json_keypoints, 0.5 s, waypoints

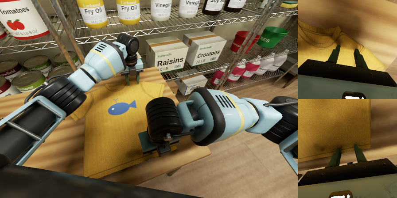R 337 -1 827, 1 0 -100, 44 -90 0, 41. L 670 164 825, 0 1 -100, 44 -90 0, 43. Base. Head 8 50. Camera 208 11 1251, 64 9 -77, 14 -99 0
{"right": {"points": [336.8, -1.2, 947.4, 324.0, 26.4, 827.4, 350.8, -28.3, 827.4]}, "left": {"points": [669.2, 163.1, 945.4, 683.4, 135.3, 825.3, 655.7, 192.2, 825.6]}, "base": [0.0, 0.0, 0.000], "head": [0.140, 0.874]}

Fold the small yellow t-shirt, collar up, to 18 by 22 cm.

{"right": {"points": [336.8, -1.2, 938.9, 324.0, 26.4, 818.9, 350.8, -28.2, 818.9]}, "left": {"points": [669.5, 163.2, 933.8, 683.8, 135.5, 813.7, 656.1, 192.4, 813.9]}, "base": [-0.2, -0.1, 0.000]}
